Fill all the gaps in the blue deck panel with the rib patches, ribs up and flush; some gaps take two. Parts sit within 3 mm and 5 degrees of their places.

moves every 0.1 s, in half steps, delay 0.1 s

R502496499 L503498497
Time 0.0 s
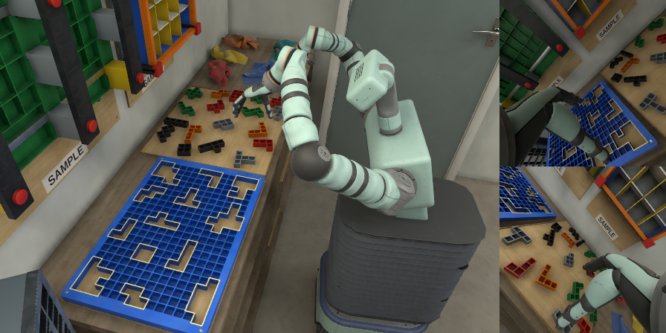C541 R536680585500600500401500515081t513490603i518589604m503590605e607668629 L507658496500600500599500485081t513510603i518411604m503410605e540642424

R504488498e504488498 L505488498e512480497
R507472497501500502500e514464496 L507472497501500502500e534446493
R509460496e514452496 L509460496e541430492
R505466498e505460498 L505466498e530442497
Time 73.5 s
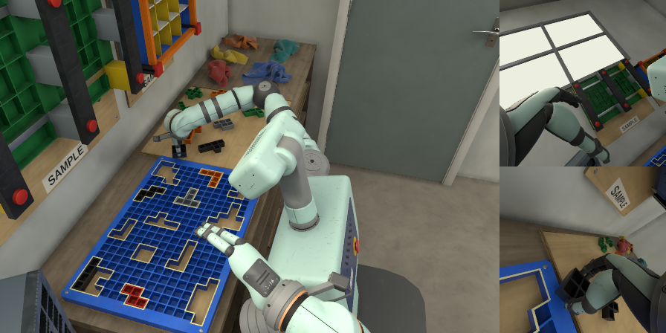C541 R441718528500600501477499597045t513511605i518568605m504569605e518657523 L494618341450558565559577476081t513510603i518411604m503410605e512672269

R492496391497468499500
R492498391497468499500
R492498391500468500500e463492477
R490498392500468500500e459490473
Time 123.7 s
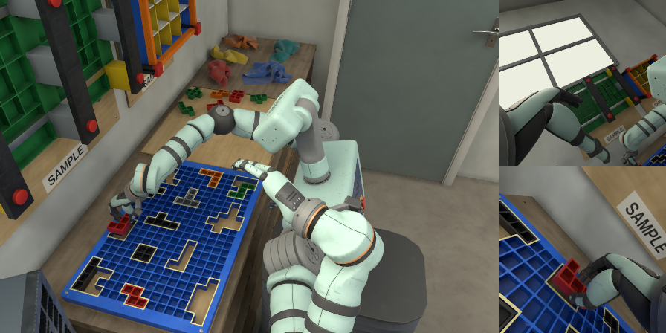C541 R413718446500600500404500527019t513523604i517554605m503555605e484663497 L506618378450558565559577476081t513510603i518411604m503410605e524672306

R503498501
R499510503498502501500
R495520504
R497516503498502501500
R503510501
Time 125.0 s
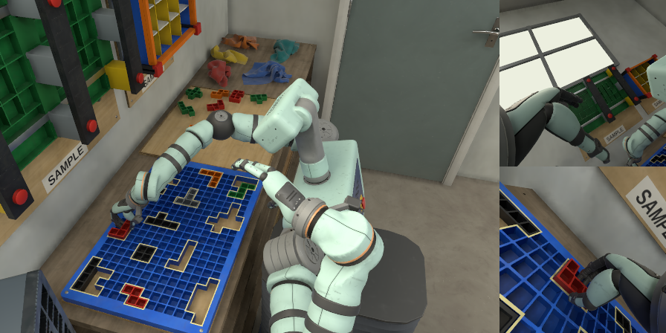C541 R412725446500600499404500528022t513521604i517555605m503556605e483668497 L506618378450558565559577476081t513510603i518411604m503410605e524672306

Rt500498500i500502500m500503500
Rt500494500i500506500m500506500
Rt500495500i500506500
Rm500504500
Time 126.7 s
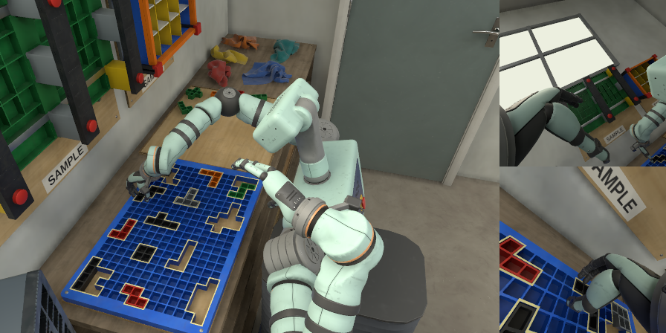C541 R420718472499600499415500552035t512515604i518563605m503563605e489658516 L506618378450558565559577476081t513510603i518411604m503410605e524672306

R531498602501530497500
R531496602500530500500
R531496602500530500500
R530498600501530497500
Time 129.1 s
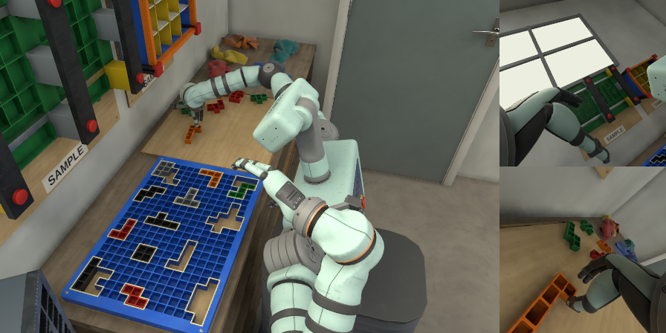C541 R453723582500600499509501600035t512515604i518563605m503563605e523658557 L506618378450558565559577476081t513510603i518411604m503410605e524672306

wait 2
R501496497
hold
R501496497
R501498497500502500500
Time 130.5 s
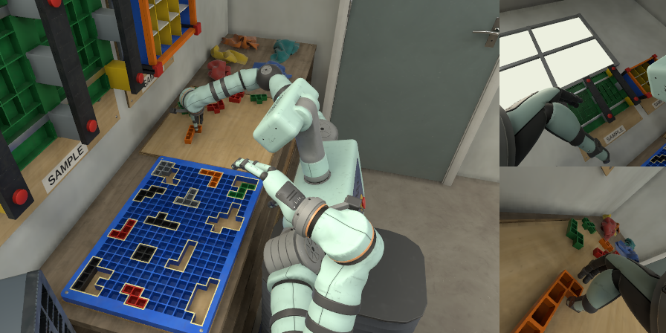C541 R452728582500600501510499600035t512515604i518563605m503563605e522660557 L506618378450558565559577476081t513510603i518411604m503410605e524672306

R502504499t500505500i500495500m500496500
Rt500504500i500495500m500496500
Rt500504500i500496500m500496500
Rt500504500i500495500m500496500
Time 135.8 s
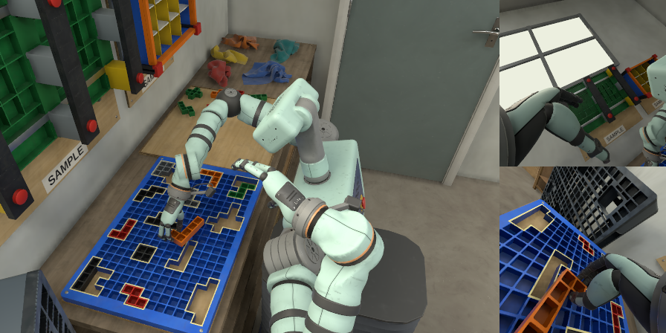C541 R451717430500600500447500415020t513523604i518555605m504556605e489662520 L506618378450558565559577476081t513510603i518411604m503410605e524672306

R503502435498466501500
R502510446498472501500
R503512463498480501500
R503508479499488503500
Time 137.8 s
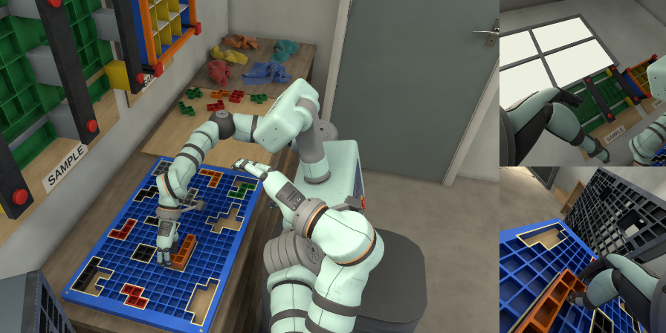C541 R451721414505600497472499404020t513523604i518555605m504556605e484674505 L506618378450558565559577476081t513510603i518411604m503410605e524672306

R503508501500502500500
R503510501
R503510501
R503510501t502511497i500491497m500497499
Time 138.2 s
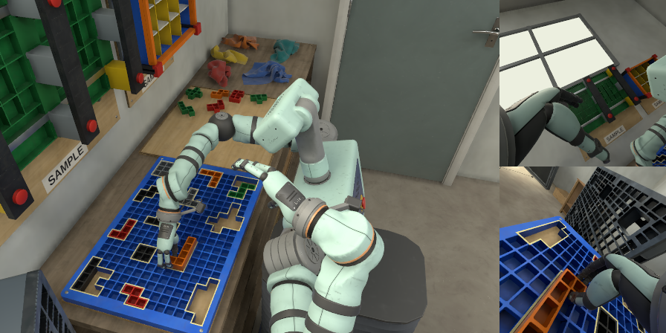C541 R452724414506600497471499404020t513523604i518555605m504556605e483675505 L506618378450558565559577476081t513510603i518411604m503410605e524672306

R503506501t501504499i500497499m500499500
R503502501t500499500i500501500m500501500
Rt500499500i500501500m500501500
Rt500499500i500502500m500502500
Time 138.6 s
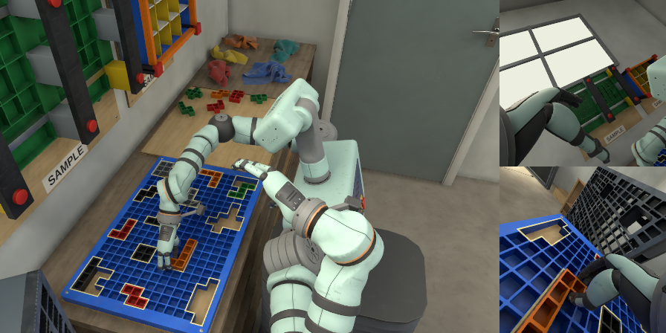C541 R451726414505600497471499404023t513521604i518556606m504557605e483676505 L506618378450558565559577476081t513510603i518411604m503410605e524672306

Rt500498500i500502500m500503500
Rt500495500i500507500m500507500
Rt500495500m500508500
Rt500496500m500504501
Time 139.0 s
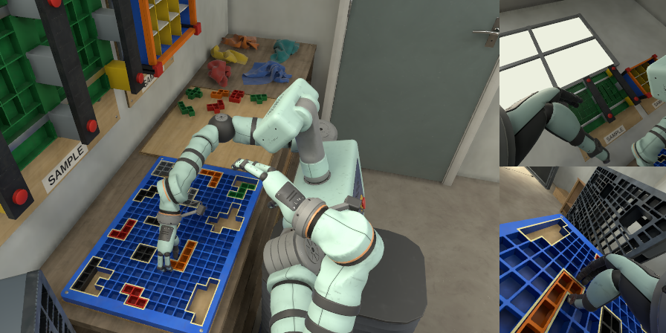C541 R451726414506600497471499404030t513518604i518561606m503561605e483677505 L506618378450558565559577476081t513510603i518411604m503410605e524672306

hold
hold
R503486503
R502474505500498500500t500497500i500502500m500502500
R496466526500494500500t500492500i500508500m500508500
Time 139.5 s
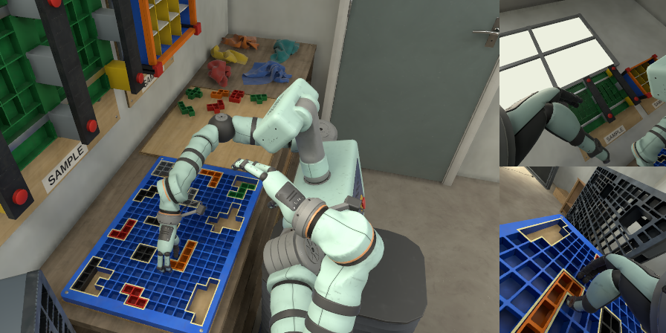C541 R452724414506600497471499404036t513515604i518564606m503564606e483675505 L506618378450558565559577476081t513510603i518411604m503410605e524672306

R488466551501490502500t500487500i500513500m500512500
R482472576501484502500
R477482594499480503500e515510557
R476490601499478503500
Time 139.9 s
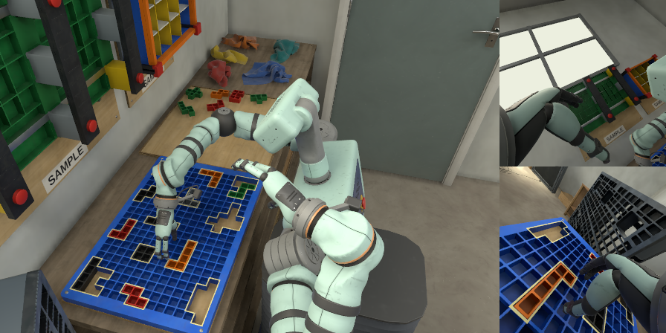C541 R449718425505600498479499402058t512504604i518575606m503574606e485675513 L506618378450558565559577476081t513510603i518411604m503410605e524672306

R476494601501476502500
R474498602501476502500
R475498604502478504500
R475498604503478503500
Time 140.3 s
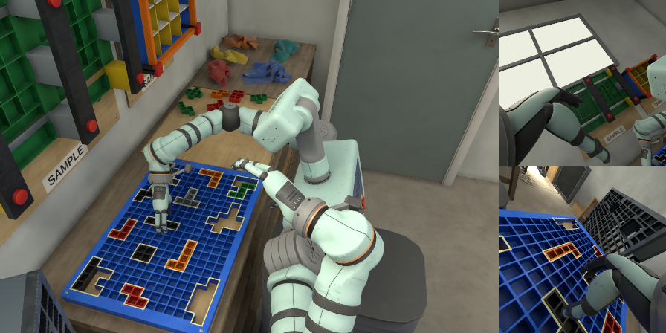C541 R443717447503600498496498400062t512502604i518577606m503576606e489679524 L506618378450558565559577476081t513510603i518411604m503410605e524672306

R475498604503478501500
R474498602501478502500
R475498599502478504500
R480498586503480503500
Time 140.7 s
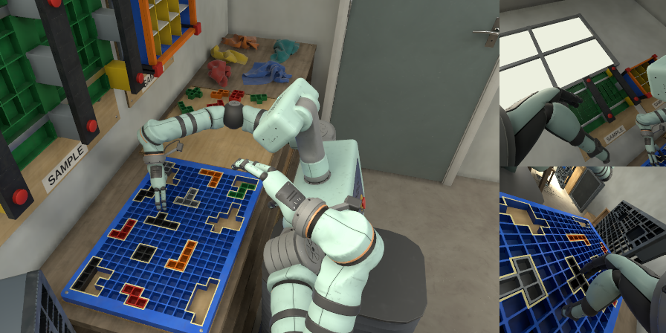C541 R437718470501600499513498401062t512502604i518577606m503576606e492681530 L506618378450558565559577476081t513510603i518411604m503410605e524672306

R485498568503486501500
R489496544503492501500e494506492
R496496524503494501500
R501498511
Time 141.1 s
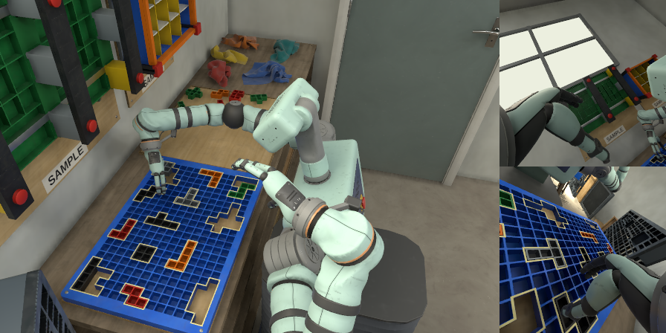C541 R433718485500600500525500403062t512502604i518577606m503576606e492682531 L506618378450558565559577476081t513510603i518411604m503410605e524672306

R502498504500500500500
hold
hold
hold
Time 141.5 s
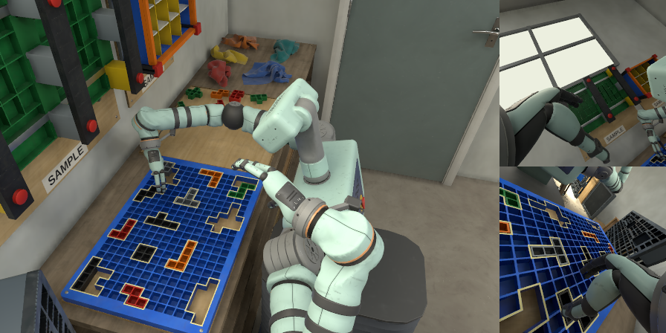C541 R433718486500600500525500403062t512502604i518577606m503576606e492682531 L506618378450558565559577476081t513510603i518411604m503410605e524672306

hold
B500498500
B500493500
R503496503 B500485500
B501477500
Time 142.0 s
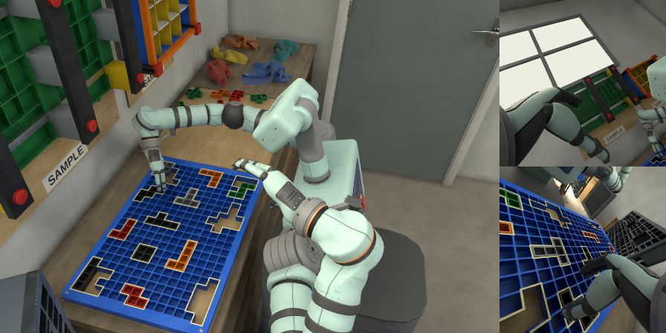C541 R433718487500600500525500403062t512502604i518577606m503576606e493682532 L507619379450558565559577476081t513510603i518411604m503410605e524672307

B501470499
B501463499
B501456500
B501450500
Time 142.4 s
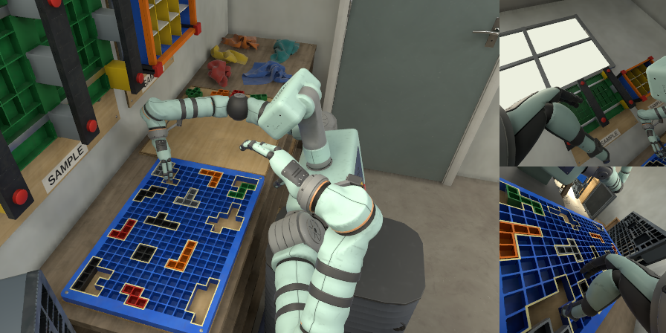C541 R437718502500600500525500403062t512502604i518577606m503576606e496682545 L510619394450558565559577476081t513510603i518411604m503410605e527672320

B501445499
B501440499
B501437499
B501434499
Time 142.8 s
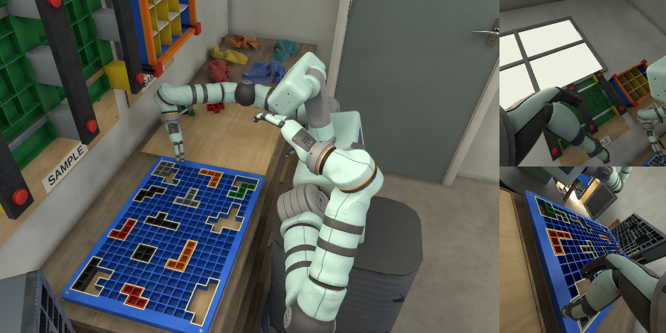C541 R444718527500600500525500403062t512502604i518577606m503576606e502681568 L517618419451558565558577476081t513510603i518411604m503410605e533672343

B501431499
B501430499
B501430498
B502431498
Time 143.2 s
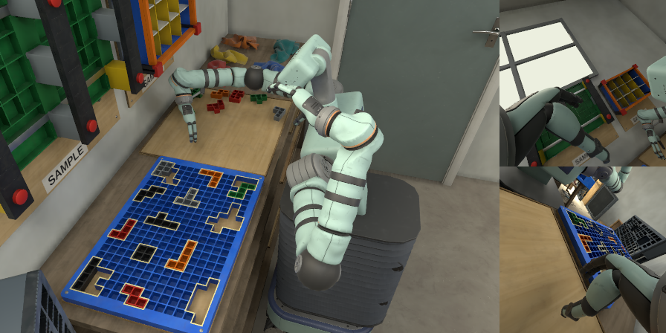C541 R452718557500600500525500403062t512502604i518577606m503576606e511681597 L525618449451558565558577476081t513510603i518411604m503410605e541672373

B502433499
B501435500
B501439499
B501443499
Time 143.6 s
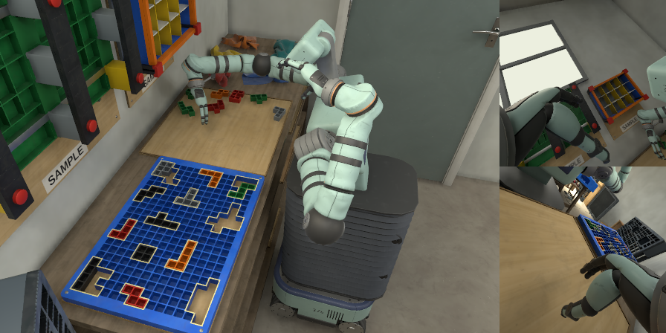C541 R460718586500600500524500403062t512502604i518577606m503576606e519681627 L532618478451558565558577475081t513510603i518411604m503410605e548672402

B501447499
B501453499
B501459499
B501466500
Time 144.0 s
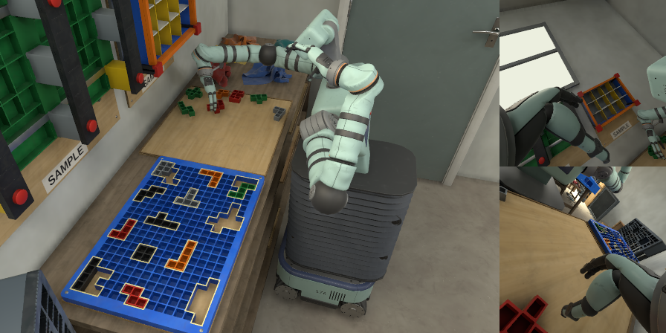C541 R466718609500600500524500403062t512502604i518577606m503576606e525681650 L538618500451558565558577475081t513510603i518411604m503410605e554672425

B501473500
B500481500
B500488500
hold
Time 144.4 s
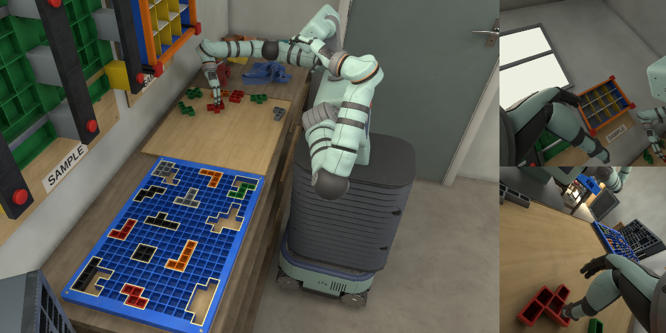C541 R469718619500600500524500403062t512502604i518577606m503576606e529681662 L541618511451558565558577475081t513510603i518411604m503410605e557672437

hold
hold
hold
hold
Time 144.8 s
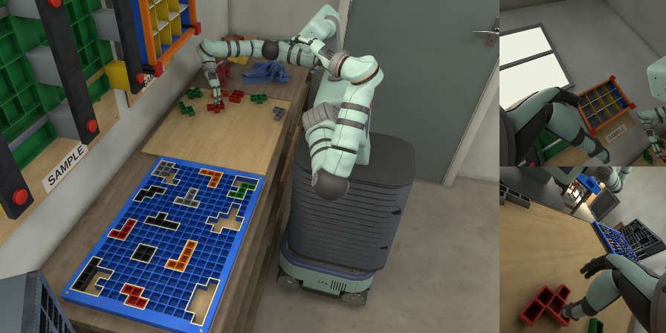C541 R469718619500600500524500403062t512502604i518577606m503576606e529681663 L541619510451558566558577475081t513510603i518411604m503410605e558672438

hold
hold
hold
hold
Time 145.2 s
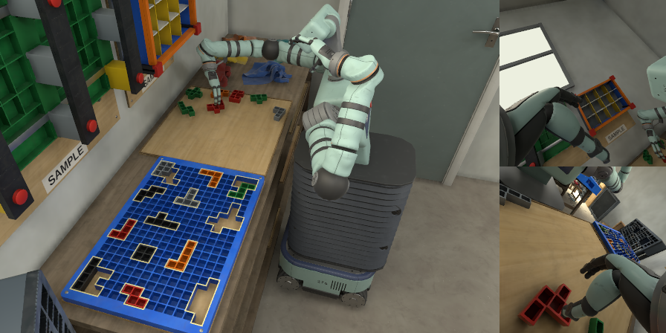C541 R469718619500600500524500403062t512502604i518577606m503576606e529681663 L541618511451558565558577475081t513510603i518411604m503410605e558672438

hold
hold
R503520512
R502540519500498500500
R502536514
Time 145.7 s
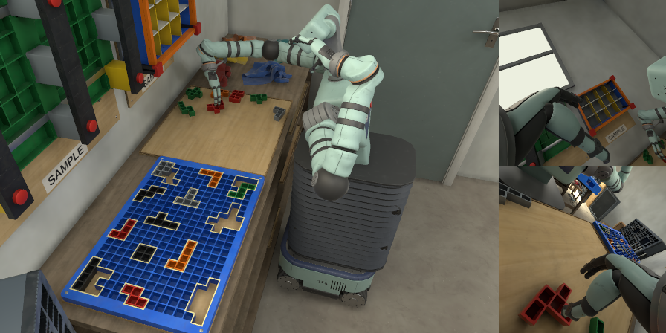C541 R469720620500600500524500403062t512502604i518577606m503576606e529683663 L541618510451558565558577475081t513510603i518411604m503410605e558672438

R502524505
R503520501
R503518501t500504500i500498500m500497500
R503514501t500506500i500496500m500495500
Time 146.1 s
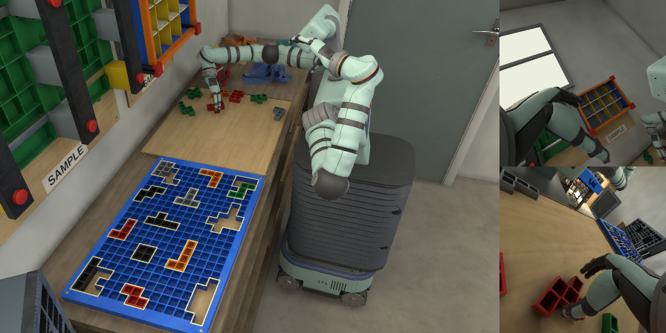C541 R469727622501600500525500403062t512502604i518577606m503576606e530687663 L541618510451558565558577475081t513510603i518411604m503410605e558672438

R503508501t500506500
R503502501t500506500i500496500m500495500
Rt500505500i500496500m500495500
Rt500505500i500496500m500495500
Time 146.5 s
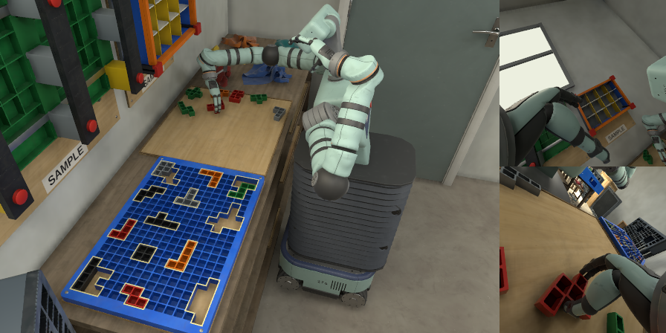C541 R469729622500600500525500403051t513508604i518573606m503571606e530688663 L541618510451558565558577475081t513510603i518411604m503410605e558672438

Rt500499500i500496500m500500499
Ri500495500
Rt500505500i500498500m500498500
Rt501513499i500496499m500495499
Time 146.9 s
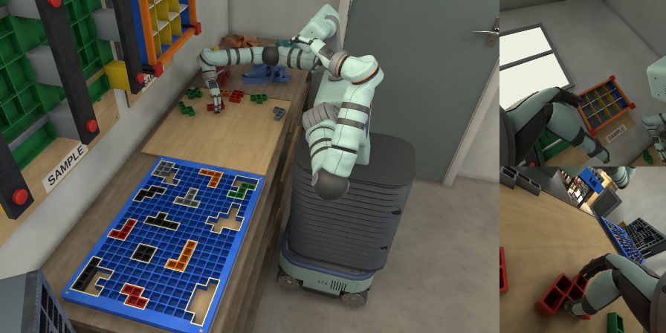C541 R469729622500600500525500403049t513508604i518569606m503570605e530688663 L541618510451558565558577475081t513510603i518411604m503410605e558672438

Rt501519498i499492499m500493499
Ri499491499
R503490501t501518497i500490499m500493499
R503478503
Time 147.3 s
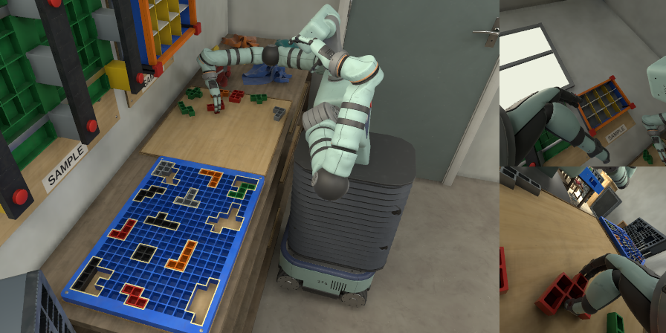C541 R469729622500600500525500403046t513511604i517569605m503569605e530688663 L541618510451558565558577475081t513510603i518411604m503410605e558672438

R503464503
R504456500500502500500m500492499
R501458493500510500500
R498466486498518501500
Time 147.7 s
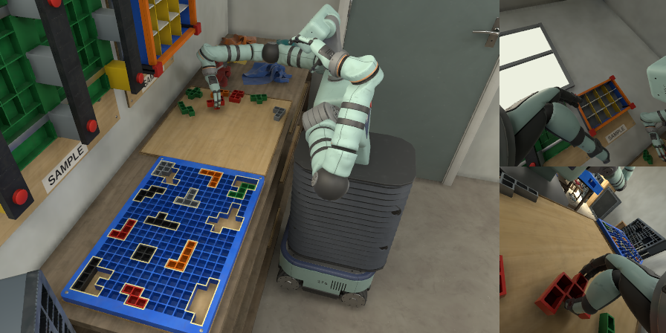C541 R469722621500600500523500403045t513511604i518569605m503569605e530684664 L541618510451558565558577475081t513510603i518411604m503410605e558672438

R495476478498526501500
R492484473500534500500
R493492470500538500500
R492496468500538500500
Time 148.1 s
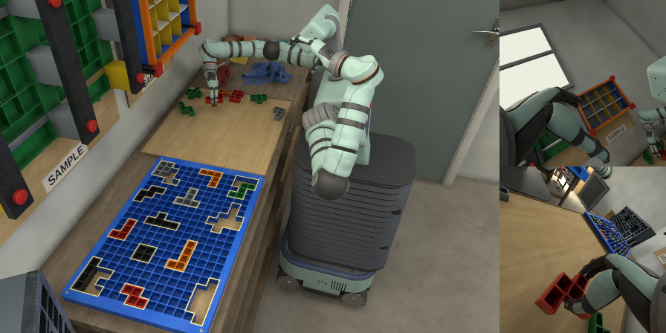C541 R467718617500600500505500400045t513511604i518569605m503569605e530683665 L541618510451558565558577475081t513510603i518411604m503410605e558672438

R492496468498538501500e503492507
R493496470499538503500
R494498472500538500500
R493498470500536500500
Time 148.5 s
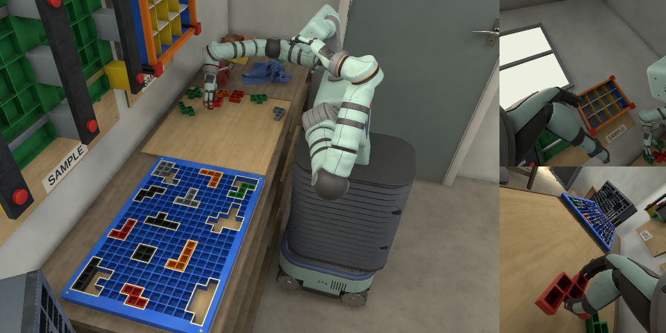C541 R465718610500600500475500403045t513511604i518569605m503569605e532681667 L541618510451558565558577475081t513510603i518411604m503410605e557672438

R490496469498536501500
R491496471498538501500
R493496470500538500500t500517498i499489499
R493496470501538502500
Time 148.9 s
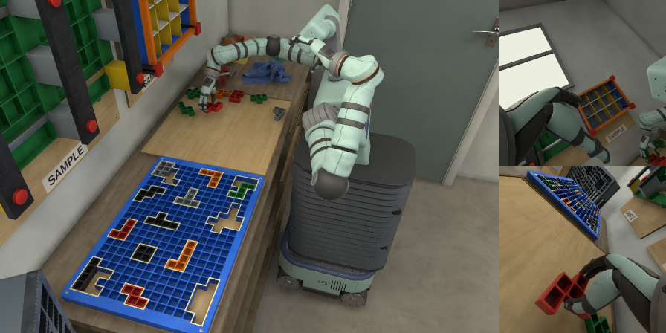C541 R462718603501600500449500414045t513511604i518569605m503569605e531678667 L541618510451558565558577475081t513510603i518411604m503410605e557672438

R493496470501538502500
R493496470498538501500
R492496468498538501500
R493498470500538500500
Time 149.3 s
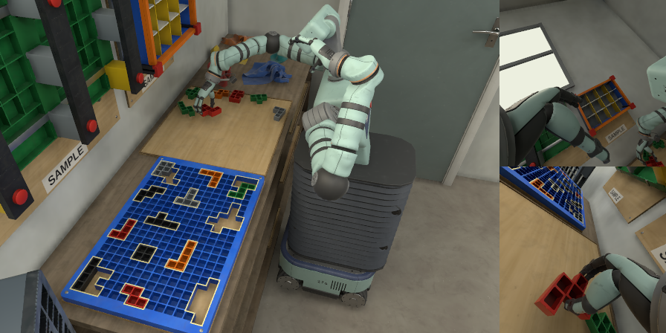C541 R460718596500600500426500433045t513510605i517568605m503568605e529673663 L541618510451558565558577475081t513510603i518411604m503410605e557672438

R493496470500538500500
R493496470500538500500
R492496468500538500500
R490496469500538500500
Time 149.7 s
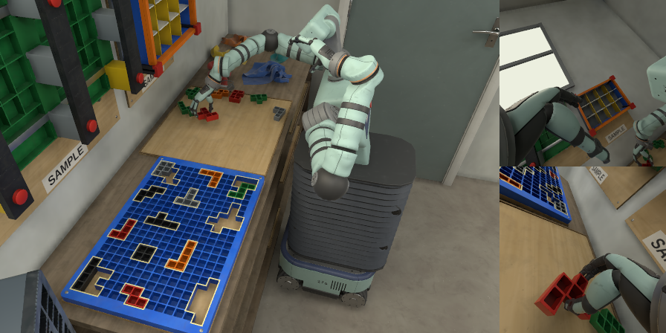C541 R458718589500600500410500457045t513510605i517568605m503568605e526668656 L541618510451558565558577475081t513510603i518411604m503410605e557672438

R493496470501538502500
R493496470501538502500
R493496470498538501500
R493496470498538501500
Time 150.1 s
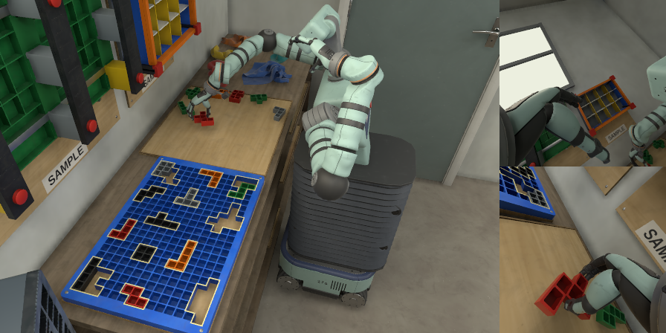C541 R455718582500600500401500485045t513510605i517568605m503568605e523664645 L541618510451558565558577475081t513510603i518411604m503410605e557672438

R493496470500538500500e492486433
R493496470500536500500
R495496474501530502500
R495498480501524502500
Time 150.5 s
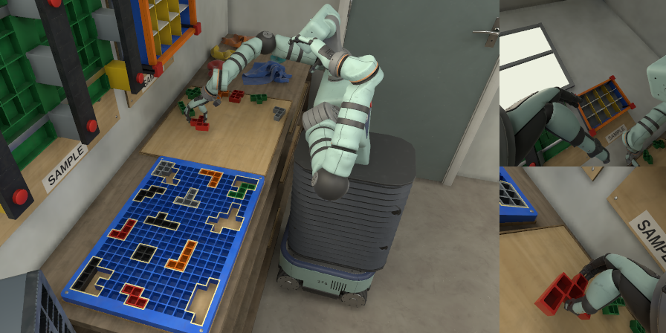C541 R453718574500600500401500516045t513510605i517568605m503568605e521661629 L541618510451558565558577475081t513510603i518411604m503410605e558672438

R497496488500516500500t499518497i500490499m501493498
R500496496500510500500
hold
hold
